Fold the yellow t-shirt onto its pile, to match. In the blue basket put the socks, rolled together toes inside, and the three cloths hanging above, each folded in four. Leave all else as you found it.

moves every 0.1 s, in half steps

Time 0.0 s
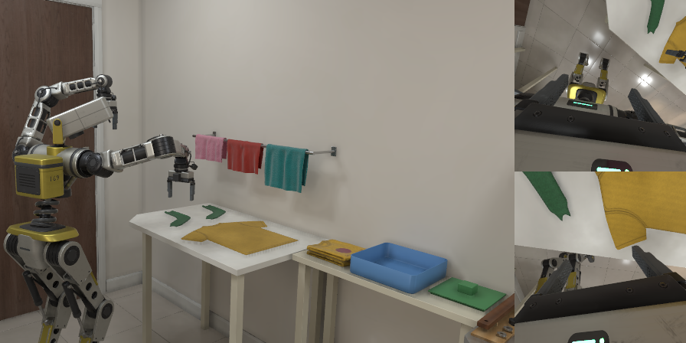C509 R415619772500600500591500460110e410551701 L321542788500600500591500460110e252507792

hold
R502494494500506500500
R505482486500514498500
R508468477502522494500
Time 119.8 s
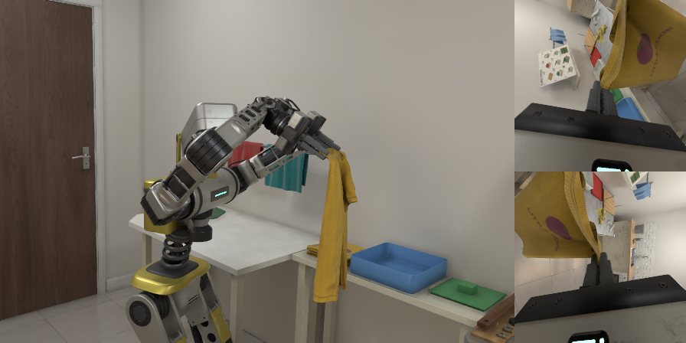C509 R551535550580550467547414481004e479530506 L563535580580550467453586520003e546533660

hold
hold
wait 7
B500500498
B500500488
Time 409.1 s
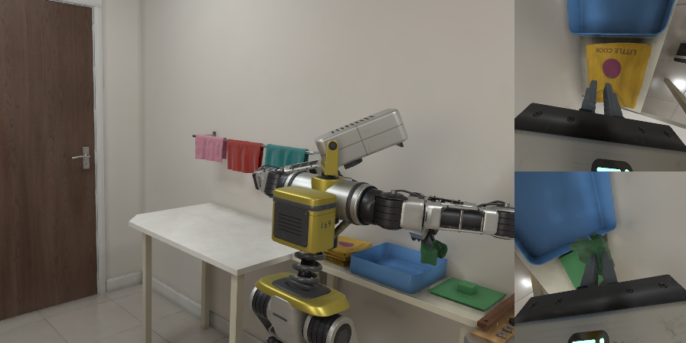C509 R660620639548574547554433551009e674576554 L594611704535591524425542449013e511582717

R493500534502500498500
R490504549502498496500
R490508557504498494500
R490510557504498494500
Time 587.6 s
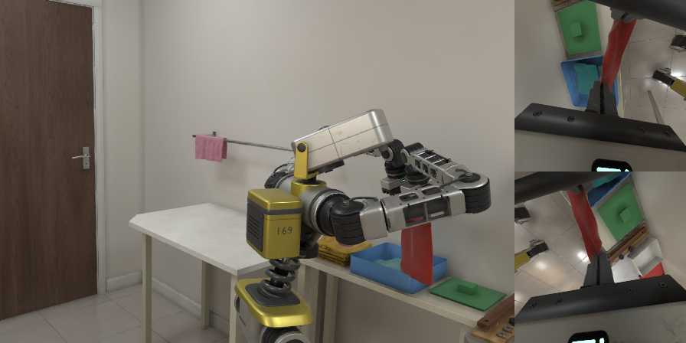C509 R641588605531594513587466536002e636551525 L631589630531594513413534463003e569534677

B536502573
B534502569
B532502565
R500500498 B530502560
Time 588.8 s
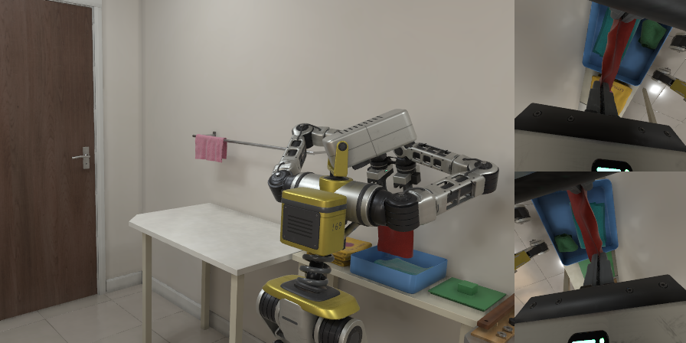C509 R644588661523594525565466568002e673551590 L625589680523594524435534432003e548534699

hold
R502500498500502500500
hold
hold
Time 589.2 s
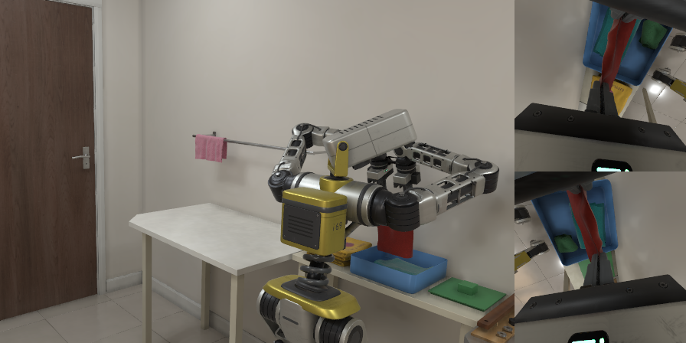C509 R644588661523594525565466567002e674551591 L625589680523594525435534432003e548534699

hold
hold
hold
hold
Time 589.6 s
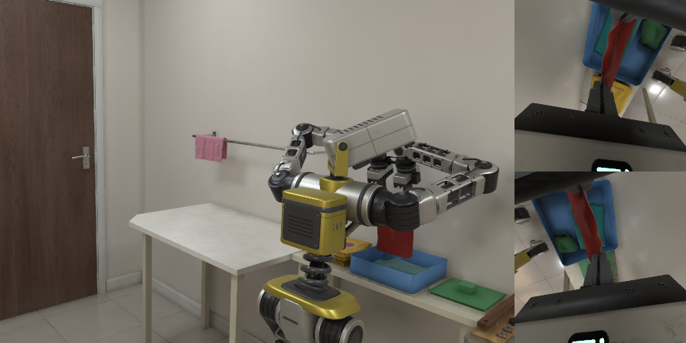C509 R644588661523594525565466567002e674551591 L625589680523594525435534432003e548534699

L500500500
hold
hold
hold
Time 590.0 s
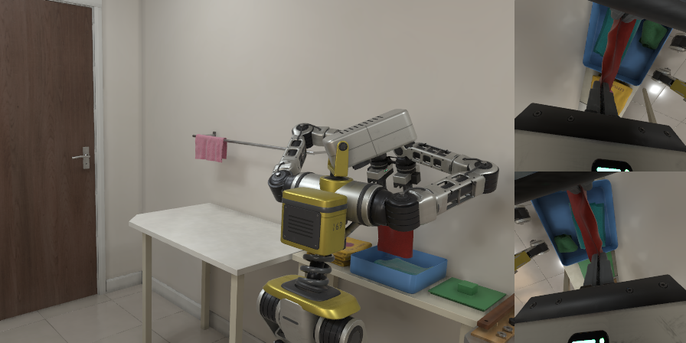C509 R644588661523594525565466568002e674551591 L625589680523594525435534431003e548534699

hold
hold
hold
hold
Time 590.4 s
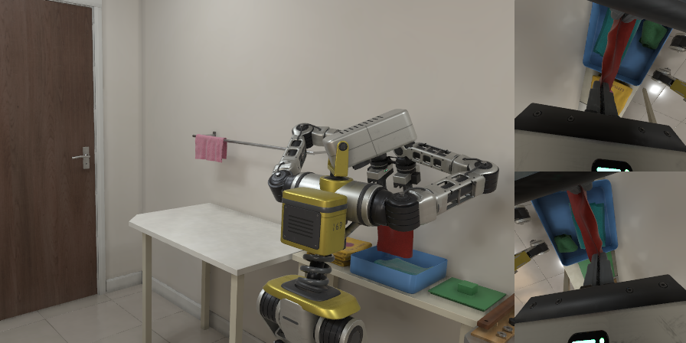C509 R644588661523594525565466568002e674551591 L625589680523594525435534432003e548534699

hold
hold
hold
R501508490498502502500 L503506492498502502500
R501516480494504506500 L505516482494504506500
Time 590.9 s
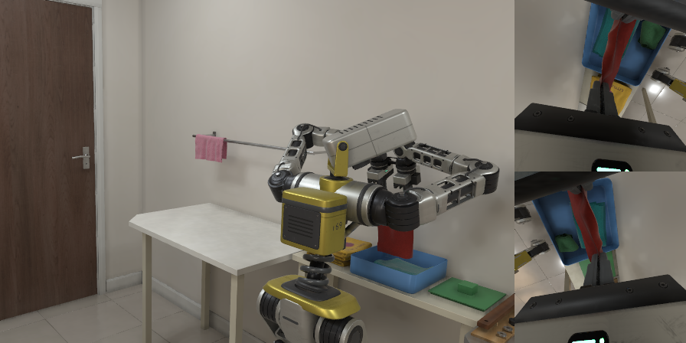C509 R644589660523594524566467567002e674552591 L625589679522595523434532432003e549534699

R504524470491506509500 L510524475491506509500
R504528468489506511500 L512530473489508511500
R504532470487506513500 L510532475489508513500
R506534476487508513500 L507534480489508513500
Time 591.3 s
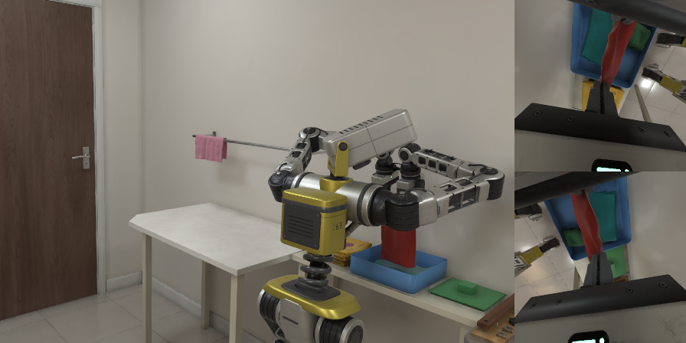C509 R645596654515598515572479566002e676555587 L628596674515598515428521434003e555538699

R505534484489508511500 L507534488489508509500
R503534490491506509500 L505536492491506507500
R504536500 L506536500496504506500
R510538507 L510538507e512514501
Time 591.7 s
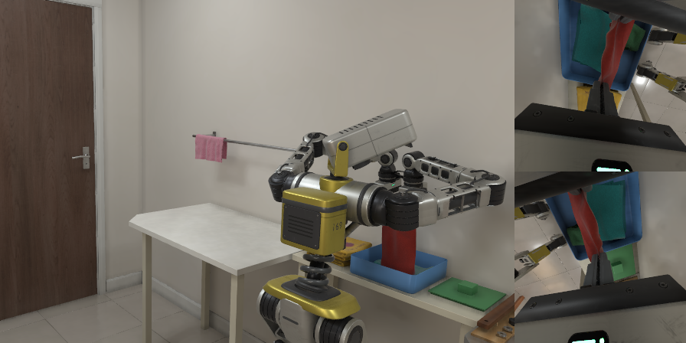C509 R646603653511599509575486564002e678560587 L629604673510599509425514436003e559543700

R513536511 L513536511500500498500
R515534513500500498500 L515532513
R519530517504500494500 L519528517504500494500
R523526520507500492500 L523524520507500492500
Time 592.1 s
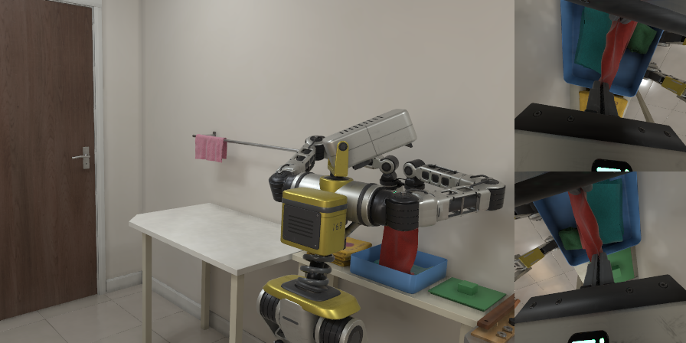C509 R650610656513599511575483564002e678564587 L633610676513598511425517436003e561546700

R525520520507500492500 L523520520507500492500
R525518520507500492500 L523516520507500492500
R521514518504500494500 L521512518504500494500
R515508513504500494500 L515508513504498496500
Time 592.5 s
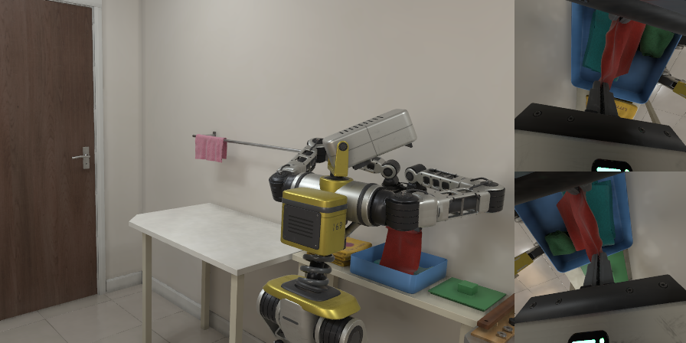C509 R655614660517597515574477563002e678566588 L637614680517597515426523437003e562548700

R508502507 L507504509
L502502502500500498500
hold
R500500500 L500500500
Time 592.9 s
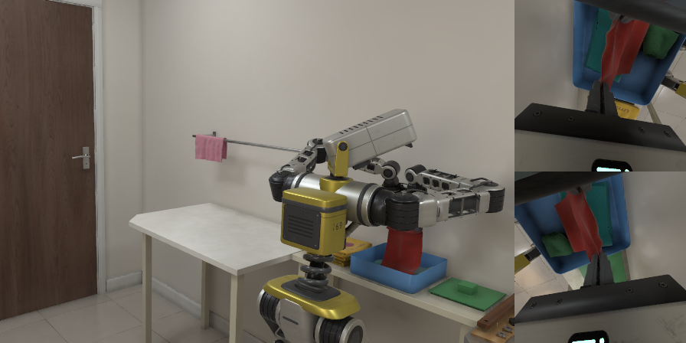C509 R655614660519597516574475563002e678566588 L638614681518597515427524437003e563548700

hold
hold
R508498507500500498500e500492498 L508496507502500498500
R517496513502500496500 L515494513504500496500
R525494520504500494500 L524492522506500494500e509494493
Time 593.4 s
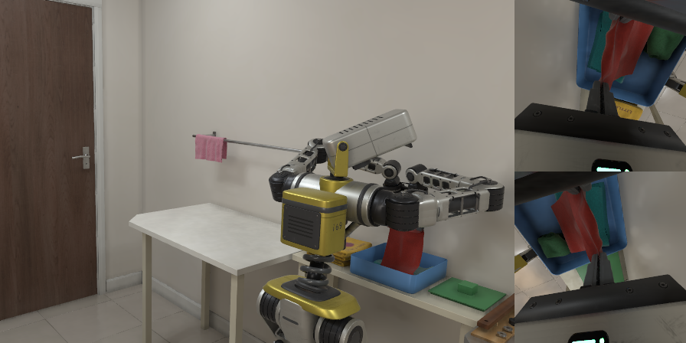C509 R658613662520596517573474563002e678565588 L640613682520596517427527437003e563548700

R528494524507500492500 L530494524507500492500e509494493
R532496526507500492500 L532496526507500492500
R534498527507500490500 L532498528509500491500
R532502528509500491500 L532500528509500491500
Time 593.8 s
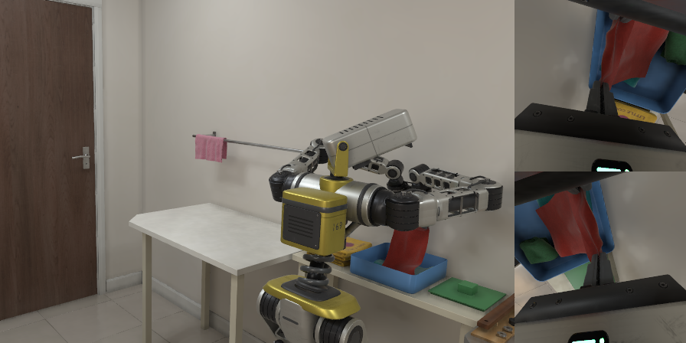C509 R664613668526594522571466561002e678565589 L647612688526594523429534439003e565548699

R530504526509500491500 L530504526509500491500
R525506520507500492500 L524504522507500492500
R517504515504500494500 L517504515504500494500
R510502507502500496500 L510502507502500496500
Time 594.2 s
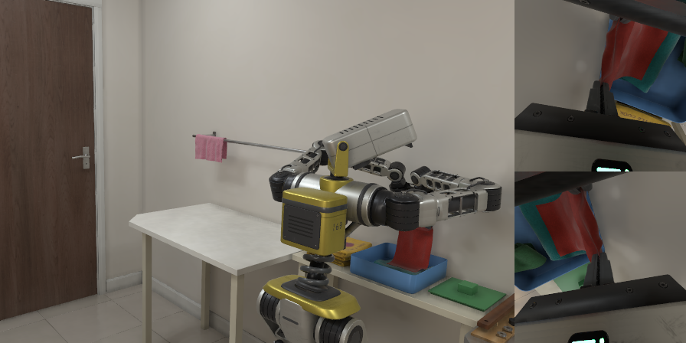C509 R669613672530592526570460560002e677566590 L652613692530592526430540441003e567550698

hold
L500500500
R500500500
hold
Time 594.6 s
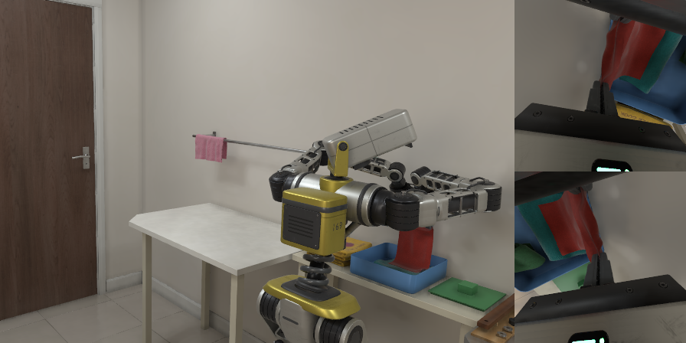C509 R669614672531592526570460560002e677566590 L652613692531591527431541441003e567550698

hold
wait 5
R494498496 L494498496
R489498491 L489498491
R483496485500500502500 L483496487498500502500
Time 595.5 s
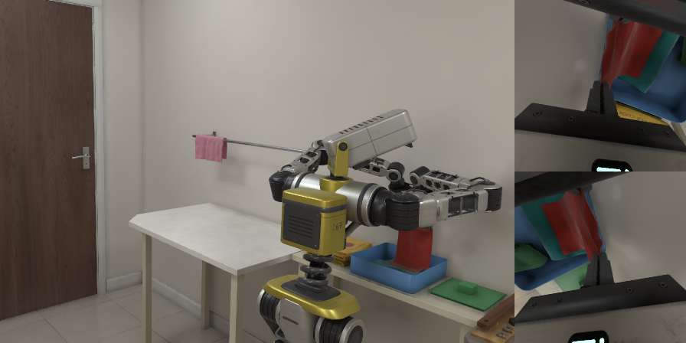C509 R667613671531592526570460559002e677566590 L650613691531591526430540441003e566550699

R479496482 L479496482
R479496480498500502500 L477496480498500502500
R479496480496500502500 L475496482498500504500e490486501
R483496485 L481498487
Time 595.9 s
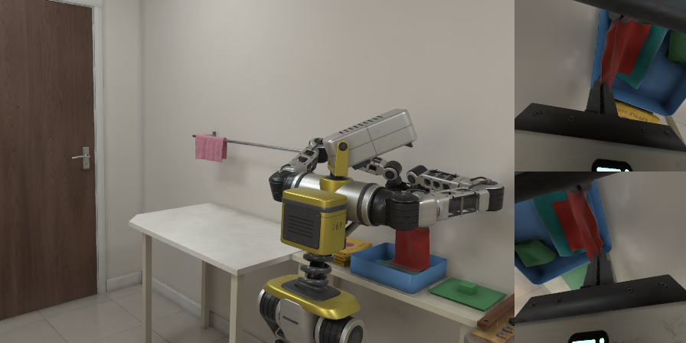C509 R663612667529592525570462560002e678565588 L645612687529593525430538440003e564548699

R489498491498500502500 L487500489
R494500496
hold
L500498500
hold
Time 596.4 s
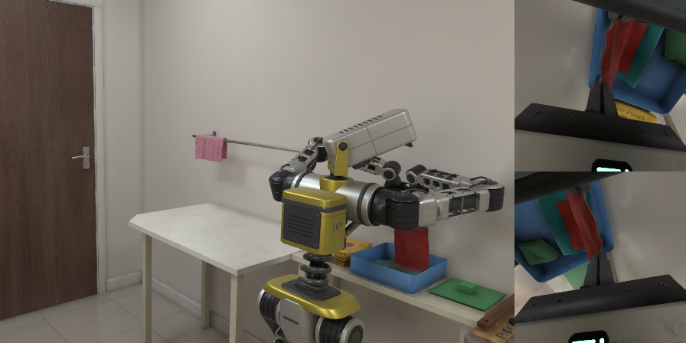C509 R662612666528593524570463560002e678565588 L644612686528593525430538440003e563547699

hold
hold
hold
hold
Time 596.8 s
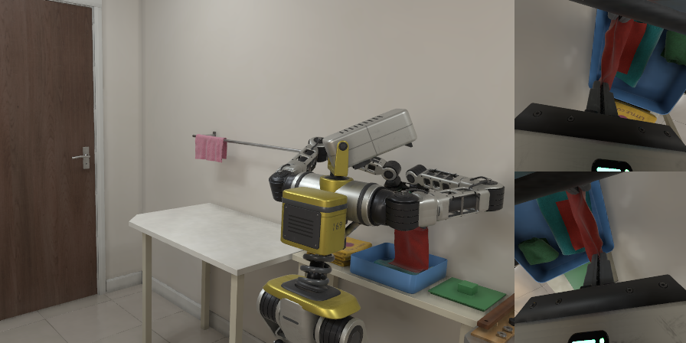C509 R662612666528593524570463560002e678565588 L644612686528593525430538440003e563547699

hold
hold
hold
R498492498500500502500 L498492500498500502500
R494482496498500506500 L496482498496500504500
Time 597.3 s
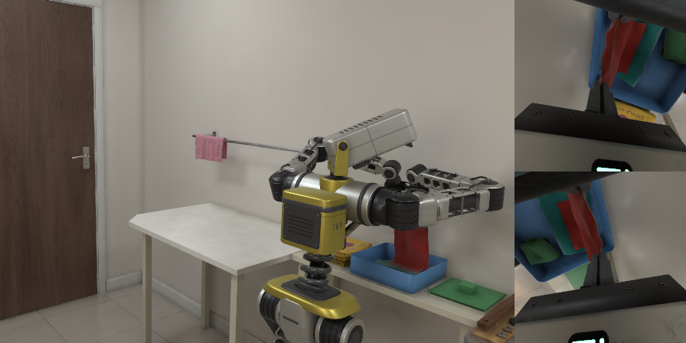C509 R662611666527593524571464561002e678565588 L644611686528593524429536440003e563547699

R492472493493500508500 L492472493493500508500
R491468491491500507500 L491466491493498510500
R487466489491500507500 L489466489491500509500
R485468487493500510500e496480500 L487470487491500509500
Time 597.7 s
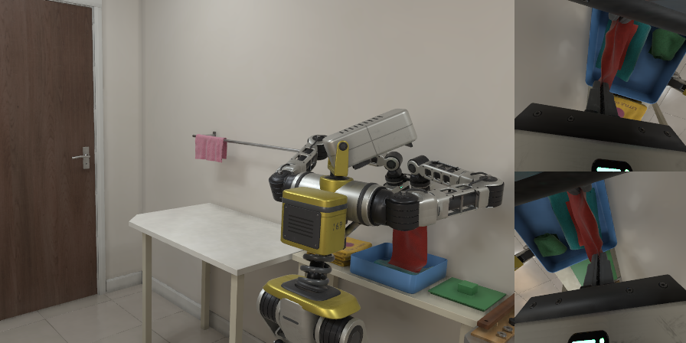C509 R659604664522596519573471562002e677562588 L642604684522596518427528438003e563545699

R483472485493500510500e496480500 L485472487493500510500
R483474483493500510500 L481472485493500508500
R481476483493500508500 L479472482493500508500
R477478480494500506500 L475478482493500508500
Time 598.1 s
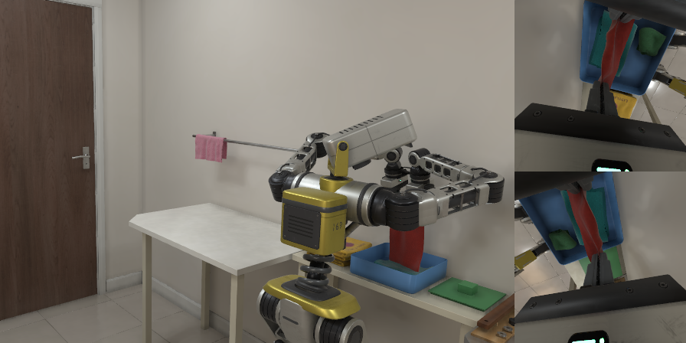C509 R655599660516598514574479563002e677559588 L638598680516598513426521436003e562543698

R474484478494500506500 L475484480493500508500e490486497
R474492476494500506500 L474492478496498506500
R474498476496500506500 L474498478498498504500
R474500478 L474502478498500504500
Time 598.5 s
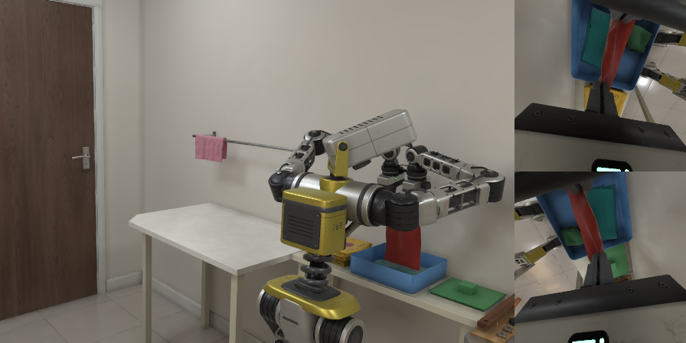C509 R649597655512599511575484564002e677558587 L632597676513599511425517435003e559540698

R476504478498500502500 L474504478
R477506480498498502500 L475504480498500502500
R481506485498500502500 L481504483498500502500
R485506487498500502500 L485506487
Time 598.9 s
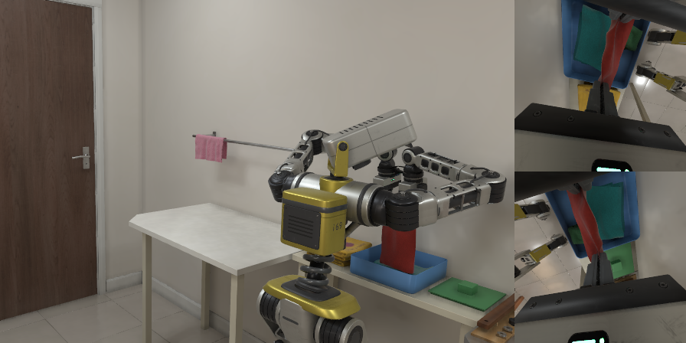C509 R645598651511599510575485564002e677558586 L628598672511599509425515435003e557540699

L492504493498500502500
hold
R500500500
hold
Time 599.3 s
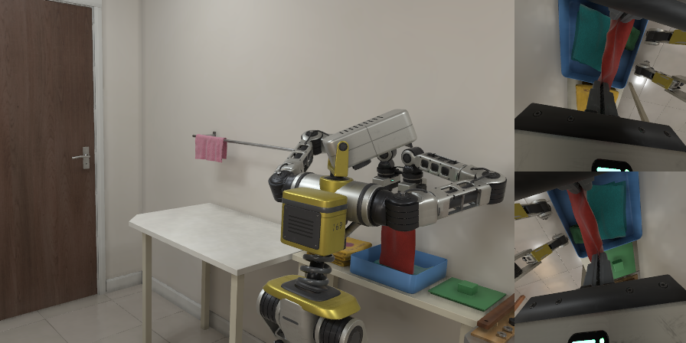C509 R644598651510599510575486565002e677558586 L627598671511599508425514435003e557540699

hold
hold
hold
R504508504 L504506504
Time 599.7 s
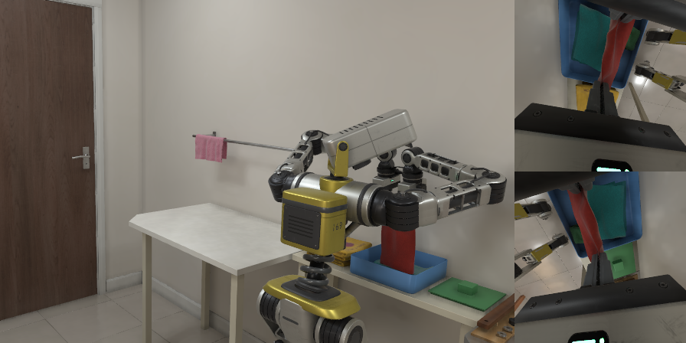C509 R644599651511599510575486565002e677558586 L627598671511599509425514435003e557540699

R507514509498500500500 L507514509502500500500
R513518513 L513520513
R519518515 L517520515
R523516520502500498500 L521518518502500498500e512506497
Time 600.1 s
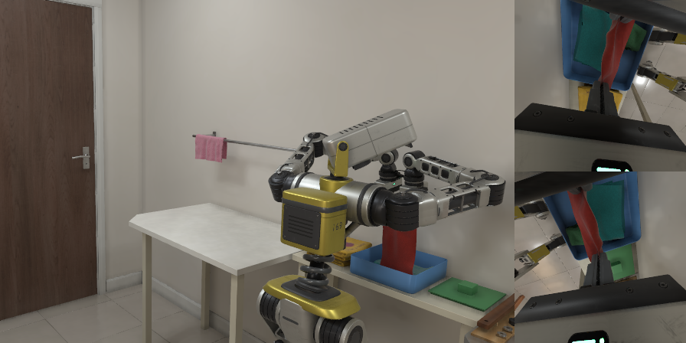C509 R648602654511599509575486565002e677560587 L630602674511599509425514435003e559543700

R525514520502500496500 L524514522504500496500e510502497
R526512522504500496500 L526510522504500494500
R526512522504500496500 L526512522
R526514522504500494500 L524514522504500494500
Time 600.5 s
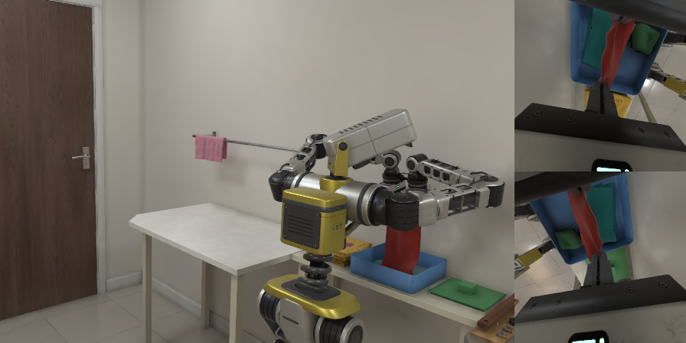C509 R652605658513599511575483564002e678562588 L635605678513598512425518436003e561544699

R524516522505500492500 L524516522507500492500
R523518520507500492500 L525516520507500492500
R523520518507500492500e500502500 L523520520507500492500
R523522518507500492500 L521522518507500492500
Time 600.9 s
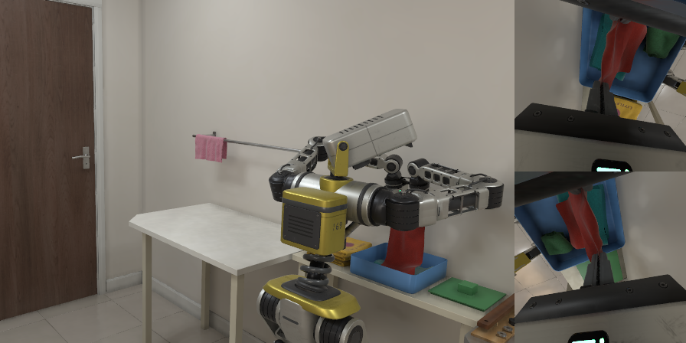C509 R658609663519597516574476563002e677563589 L641609683519597517426525437003e563546699

R521522518509500491500 L519522517507500490500
R517524513507500490500 L517522515507500490500
R513522511507500492500 L513522513507500492500
R509518509504500494500 L511518509506500494500e504502498
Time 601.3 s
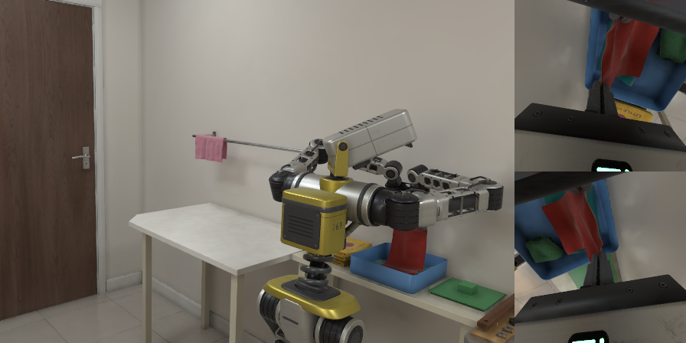C509 R661614666524595521572468562002e678565589 L644614686524595521428533439003e564549700

R508514505504500496500 L508514507e504502498
R504508502 L504508502502500498500e502500498
hold
hold
hold
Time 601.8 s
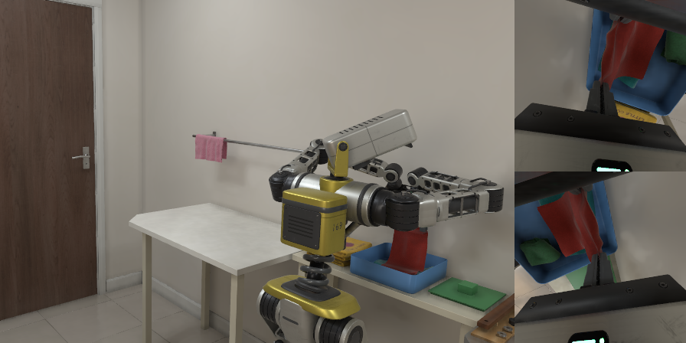C509 R662615666525594522571466561002e678566588 L645615687526594523428534439003e565549699

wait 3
R506506504500500498500 L504506504500500498500
R511514509502500496500 L509512509
R515522511502500496500 L513522513502498496500
R517524513504500496500 L517526513504500494500
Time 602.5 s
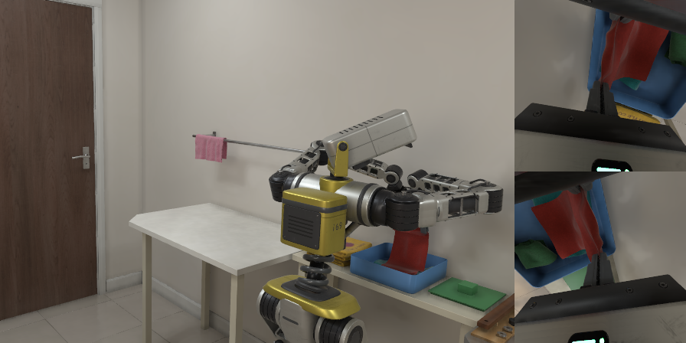C509 R664618668527593523571464561002e678567589 L646618688527593523429536439003e566551699

R517528513504500494500 L517528513504500494500
R515530511504500494500 L515528513502500496500
R513530509502500494500 L511530511502500496500
R511530509502500494500 L509532509504500494500
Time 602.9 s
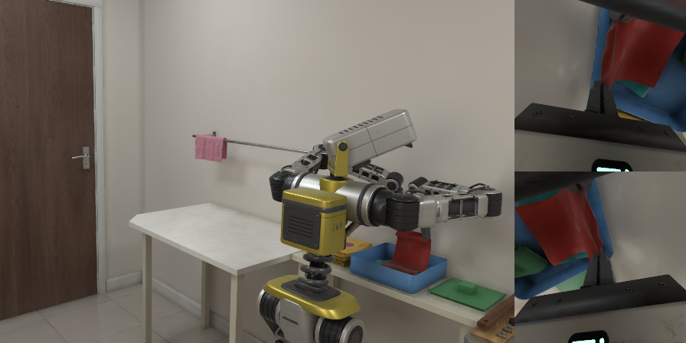C509 R667624670530592526570460560002e678571590 L650624691530592526430540440003e567554700

R509532509504500496500 L508532507
R508534507504500496500 L508534507502500496500
R506534502 L506532504e510510497
R502532502 L502532502
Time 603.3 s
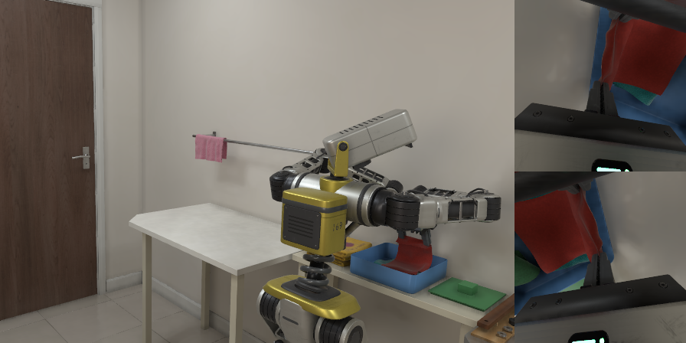C509 R669631672533590528568457559002e678574590 L651631692533591527431542441003e569558700

R494530496498500502500 L496530496500500502500
R489530489496500504500 L487532491498500504500
R483530485496500506500 L481528487496500506500
R479528482495500508500 L479526482493500508500
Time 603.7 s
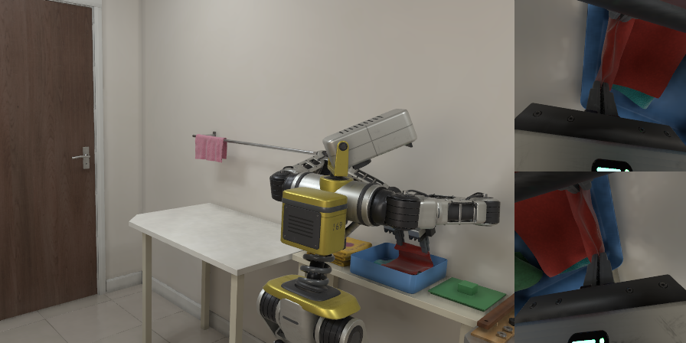C509 R667638670531592526569460560002e678578590 L649638690531592526430540440003e570561700

R477526482491500509500e500502500 L479526480491500509500
R479526480489500511500 L479526482491500511500
R479522482489500511500 L479524484491498511500
R481520483491500511500 L481518483491500511500
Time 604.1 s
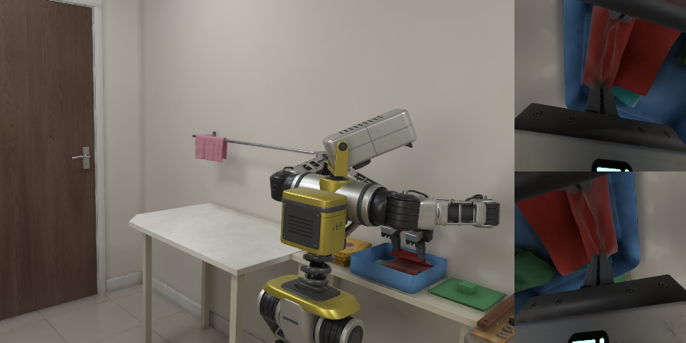C509 R662643666524595520572469562002e678579590 L645643687523595520428531438003e570563700

R485514487493500510500 L483514485491500509500
R489510489494500506500 L487512489493500508500
hold
hold
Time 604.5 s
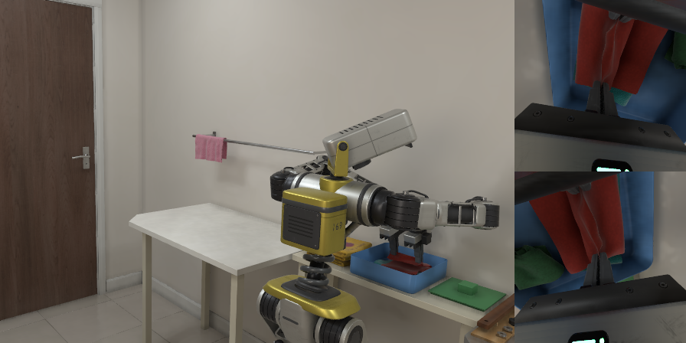C509 R660645664519597516573475563002e677580590 L642645684518597516426524437003e570565700

hold
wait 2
R496506498498500504500 L496504498498500502500
R492510495495500508500 L494510496496500506500
R490516493491500511500 L492516495491500509500
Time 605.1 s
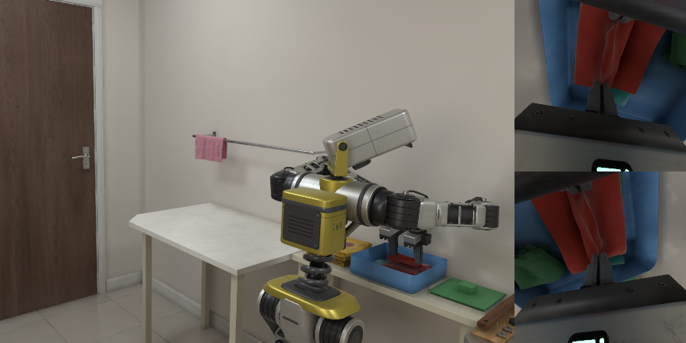C509 R659646663517598514574478564002e677581590 L641646684517598514426522436003e570566700

R492518493491500513500 L492518493489500513500
R492520495489500513500 L492520493489500513500
R494520496489500513500 L494520496491500513500
R494522496489500513500 L496522498491500511500
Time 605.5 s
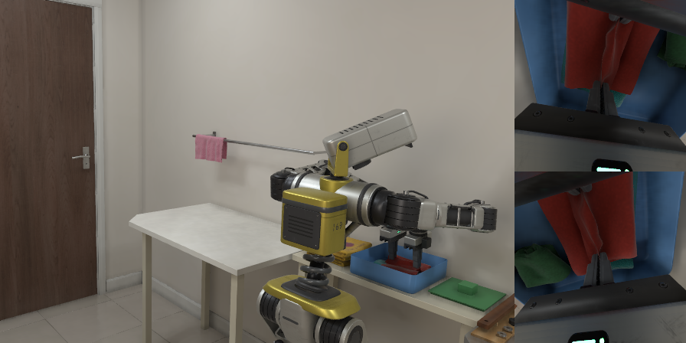C509 R657651662507600506576491565002e676583592 L640650682507600506424510435003e572570699

R496520498491500511500 L498520498489500511500
R498516498493500510500 L498516498491500509500e513512491
R500512498494500506500 L498510500496500506500
L500504500498500502500
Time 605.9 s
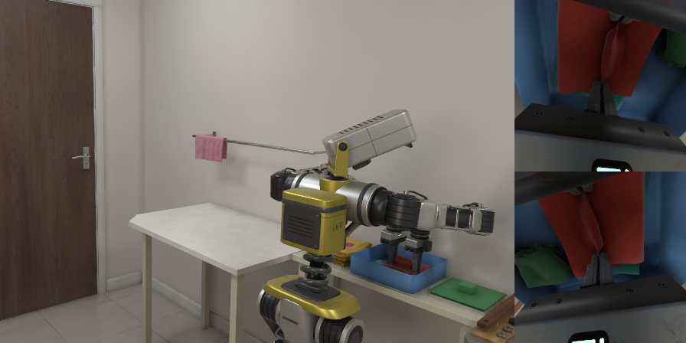C509 R657654662500600500576500565002e675586593 L640654682501600501424501435003e574573698

R502504500
R500502500500500500500 L500500500
hold
hold
hold
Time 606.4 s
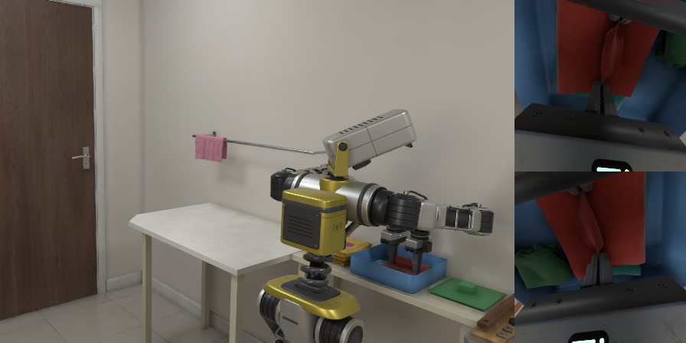C509 R657654662500600500576500565002e675586593 L640654682501600500424501435003e574573698

R498500498500500500510 L496502498500500502510
R494500496500500500518 L492504495500500502517
R492500493 L492504493
R494500494500500500508 L492502493500500500508
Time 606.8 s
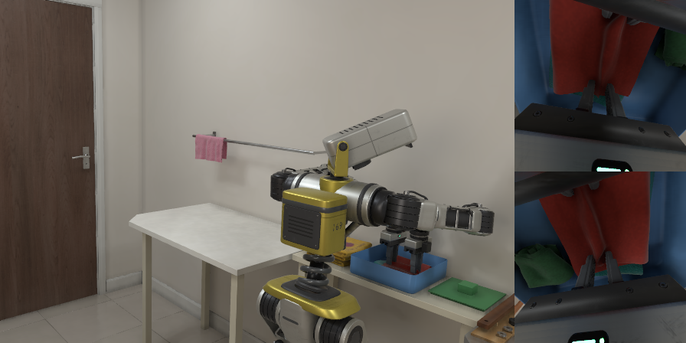C509 R656654661500600500576500565020e676586593 L639655681500600500424500435020e574573698

R494502494 L492500493
R492502493500500500508 L492500493500500500508
R492500493 L492500493
R492500493500500500507 L492500493500500500507
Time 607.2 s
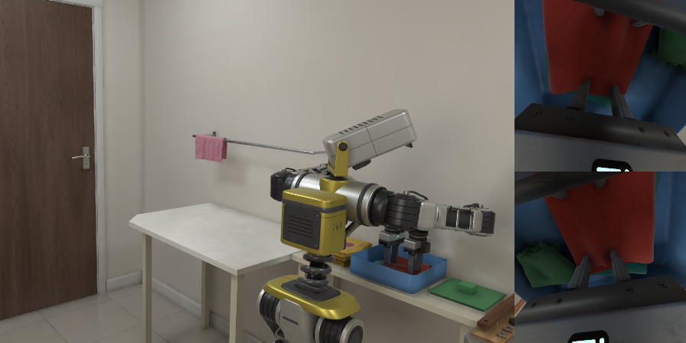C509 R655654660500600500576500565036e676586592 L637655680500600500424500435036e573573699

R492500495 L494500496
R494500496500500502503 L494500496500500500503
R496500496 L494500496
R496500498
